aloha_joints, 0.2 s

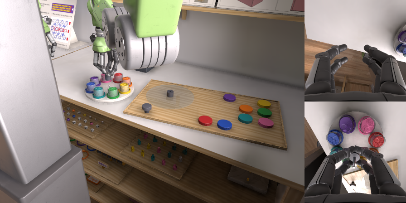R joints -51 19 55 24 138 122 -159, 412 218 887, -1 -1 -100, 98 -20 0, 0, tips 19 -6 145, 18 3 145, -18 4 146, -18 -6 146. L joints 50 -27 89 49 57 -145 111, 328 496 935, 0 0 -100, 23 -97 0, 40, tips 18 28 147, 18 -28 147, -18 -28 146, -18 28 147. Torso joints 720. Base. Camera -256 -385 1277, 74 43 -52, 51 -86 1
[0.874, -0.478, 1.561, 0.861, 1.002, -2.529, 1.937, 0.32, 0.018, 0.028, 0.147, 0.018, -0.028, 0.147, -0.018, -0.028, 0.146, -0.018, 0.028, 0.147, -0.898, 0.330, 0.957, 0.420, 2.404, 2.130, -2.776, 0.00, 0.019, -0.006, 0.145, 0.018, 0.003, 0.145, -0.018, 0.004, 0.146, -0.018, -0.006, 0.146, 0.720, 0.000, 0.000, 0.000]

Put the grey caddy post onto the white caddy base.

[0.874, -0.480, 1.563, 0.861, 1.003, -2.530, 1.938, 0.32, 0.018, 0.029, 0.147, 0.018, -0.027, 0.147, -0.018, -0.028, 0.146, -0.018, 0.029, 0.147, -0.897, 0.316, 0.923, 0.446, 2.434, 2.077, -2.747, 0.00, 0.019, 0.013, 0.134, 0.018, -0.025, 0.127, -0.018, -0.026, 0.126, -0.018, 0.026, 0.126, 0.720, 0.000, 0.000, 0.000]
